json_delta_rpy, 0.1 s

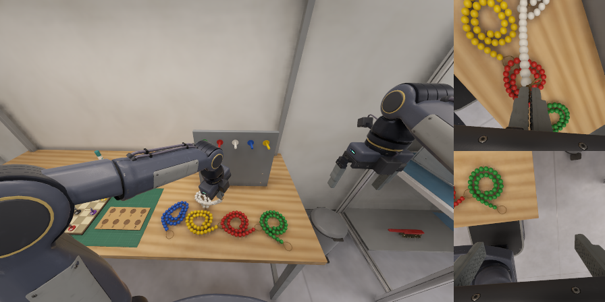R 363 -330 354, 0 0 -100, 0 -100 0, 110. L 420 52 201, 18 -11 -98, 82 -53 21, 2. Base. Camera 59 5 671, 81 5 -59, 6 -100 0

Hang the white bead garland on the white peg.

{"left": {"position": {"x": 5.2, "y": -9.2, "z": 20.4}, "rotation": {"roll": -0.3, "pitch": -1.4, "yaw": 4.5}, "grip": 0.00}}
